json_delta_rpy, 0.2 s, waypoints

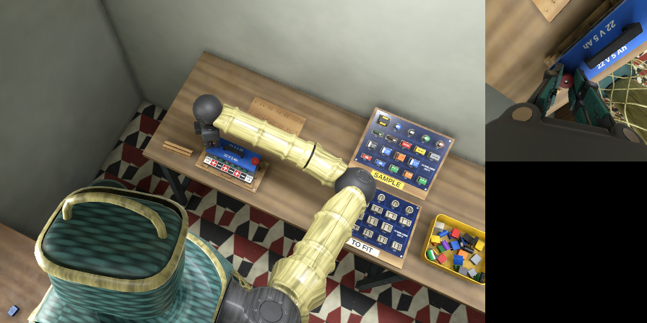R 574 114 921, 0 0 -100, -89 -45 0, 21. Base. Camera 64 -168 2269, 33 11 -94, 34 -94 1

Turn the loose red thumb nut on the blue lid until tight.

{"arm": {"position": {"x": -0.1, "y": -0.1, "z": -1.8}, "rotation": {"roll": 0.0, "pitch": 0.0, "yaw": 2.8}, "grip": 0.28}, "base": {"forward": 0.1, "left": 0.0, "turn_left": 0.0}}
